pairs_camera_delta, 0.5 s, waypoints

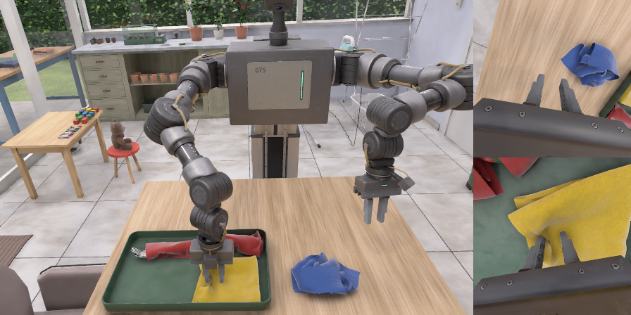R -62 334 935, 3 88 48, 100 -1 -5, 29. L 372 164 910, 3 95 31, -98 9 -18, 28. Base. Camera 756, -4 -88 -48

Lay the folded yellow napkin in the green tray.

R: position x=-6 y=+2 z=+1 rotation rx=-0.6 ry=+0.3 rz=-0.2 grip=+17 | L: position x=+1 y=+1 z=-1 rotation rx=-0.1 ry=+0.5 rz=+0.2 | base forward=+0 left=+0 turn_left=+0.0
